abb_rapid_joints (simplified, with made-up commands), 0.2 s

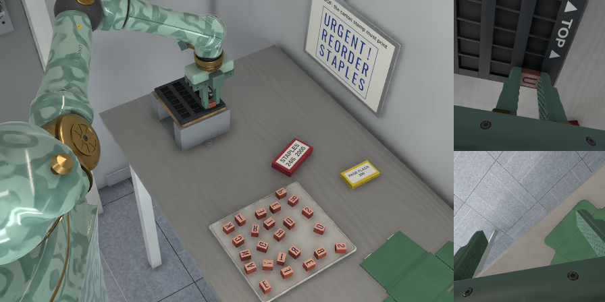R joints 122 48 -101 107 -110 112 -159, 467 -228 262, 0 0 -100, 0 100 0, 110. L joints 41 106 -59 90 127 -76 -51, 307 645 108, 1 0 -100, 84 54 1, 21. Torso joints 291. Base. Camera 365 -373 1066, -1 66 -75, 100 2 0
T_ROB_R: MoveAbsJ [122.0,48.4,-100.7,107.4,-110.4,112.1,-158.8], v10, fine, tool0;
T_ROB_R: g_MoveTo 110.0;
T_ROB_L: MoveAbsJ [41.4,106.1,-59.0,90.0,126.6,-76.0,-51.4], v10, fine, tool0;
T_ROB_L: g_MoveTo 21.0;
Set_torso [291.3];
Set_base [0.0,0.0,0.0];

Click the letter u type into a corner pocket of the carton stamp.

T_ROB_L: MoveAbsJ [41.6,106.0,-59.2,89.6,127.3,-76.2,-51.9], v10, fine, tool0;
T_ROB_L: g_MoveTo 36.0;
